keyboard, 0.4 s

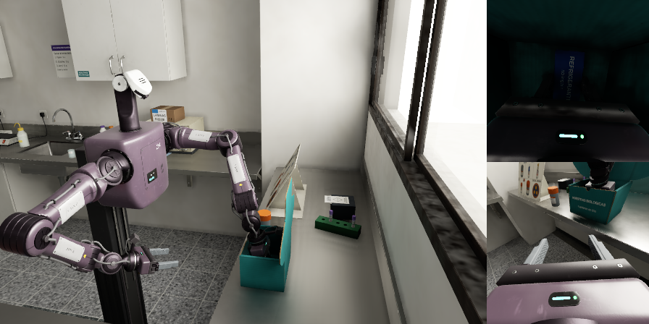R -284 731 1036, 81 29 52, 54 0 -84, 80. L 72 816 1070, 30 95 -7, -23 0 -97, 54. Base. Camera 837, -1 34 94, 100 3 0

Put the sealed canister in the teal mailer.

L> f1 z12
